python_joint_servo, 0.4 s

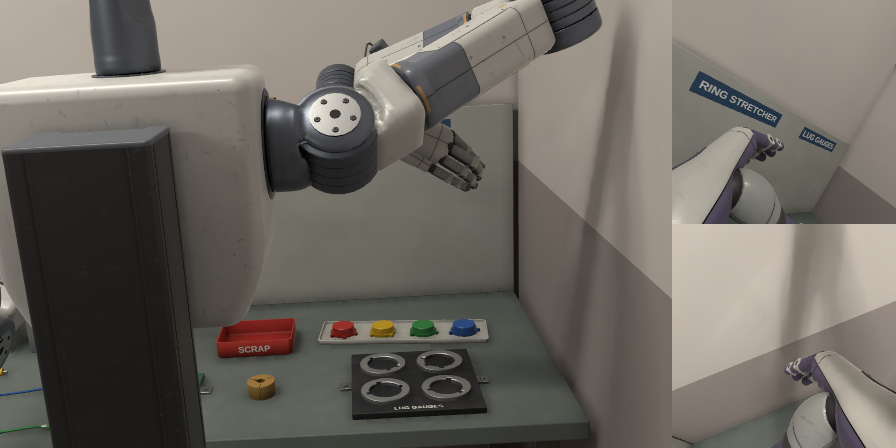R joints 138 58 -137 143 -110 115 33, 409 -391 405, 70 -33 -63, -51 -85 -13, 96, tips 15 -12 123, 21 106 124, 4 106 125, -13 107 122, -28 104 102. L joints 24 18 -12 94 90 -44 10, 617 61 346, 5 -98 -20, -94 3 -34, 96, tips 15 12 123, 21 -106 124, 4 -106 125, -13 -107 122, -28 -104 102. Torso joints 807. Base. Camera -833 -250 654, 96 3 -26, 1 -100 -6
right.servo_j([2.402, 1.017, -2.387, 2.492, -1.925, 2.010, 0.570])
right.gripper.move(0.096)
right.move_thumb(0.015, -0.012, 0.123)
right.move_index(0.021, 0.106, 0.124)
right.move_middle(0.004, 0.106, 0.125)
right.move_ring(-0.013, 0.107, 0.122)
right.move_little(-0.028, 0.104, 0.102)
left.servo_j([0.428, 0.315, -0.205, 1.645, 1.567, -0.759, 0.175])
left.gripper.move(0.096)
left.move_thumb(0.015, 0.012, 0.123)
left.move_index(0.021, -0.106, 0.124)
left.move_middle(0.004, -0.106, 0.125)
left.move_ring(-0.013, -0.107, 0.122)
left.move_little(-0.028, -0.104, 0.102)
torso.move(0.807)
base.move(0.000, 0.000, 0.000)

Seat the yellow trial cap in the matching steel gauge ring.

right.servo_j([2.418, 1.065, -2.415, 2.492, -1.969, 2.002, 0.528])
left.servo_j([0.435, 0.308, -0.225, 1.651, 1.536, -0.747, 0.198])
base.move(0.000, 0.060, 0.000)
